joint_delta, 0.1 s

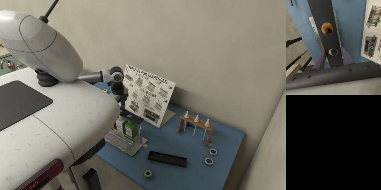R joints -90 105 76 130 70 91 48, 560 131 182, -1 1 -100, 100 0 -1, 47. Torso joints 628. Base. Camera -49 -482 852, 67 49 -56, 59 -81 -1

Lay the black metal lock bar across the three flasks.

R511498507507504491485490 B500500500
